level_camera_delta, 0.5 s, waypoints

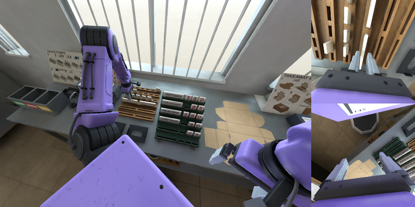R 197 313 24, 0 100 0, -73 0 68, 94. L -204 607 558, 0 100 -1, -22 -1 -98, 22. Base. Head 43 51. Camera 694, 0 78 63, 100 0 0

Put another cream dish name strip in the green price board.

R500500500 L500539501501499500500 B500500500
